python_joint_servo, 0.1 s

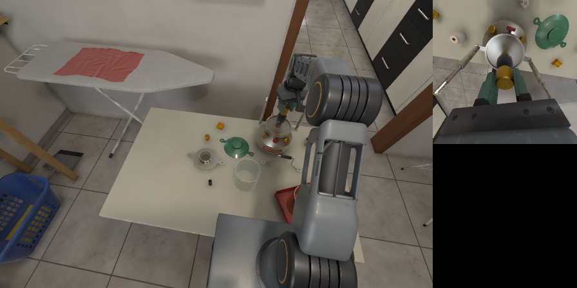R joints 1 46 73 0 61 158, 621 -12 231, 0 0 -100, -35 93 0, 31. Torso joints 576. Base. Camera 10 177 813, 56 8 -83, 15 -99 0
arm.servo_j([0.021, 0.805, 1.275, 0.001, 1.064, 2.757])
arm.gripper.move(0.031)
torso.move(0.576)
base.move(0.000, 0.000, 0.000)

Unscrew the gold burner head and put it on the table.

arm.servo_j([0.021, 0.809, 1.274, 0.000, 1.061, 2.457])
arm.gripper.move(0.000)
